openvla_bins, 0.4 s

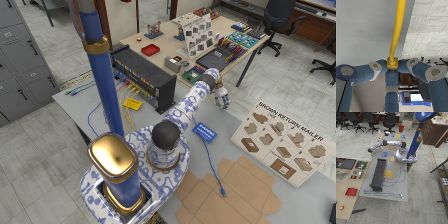R 398 -39 1233, 41 84 35, 89 -45 4, 6, tips 0 -14 145, 12 8 146, -4 2 145. Base. Camera 944, 8 -64 -77

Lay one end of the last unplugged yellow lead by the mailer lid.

127 130 123 128 129 129 0 128 128 128 128 128 128 128 128 128 128 128 128
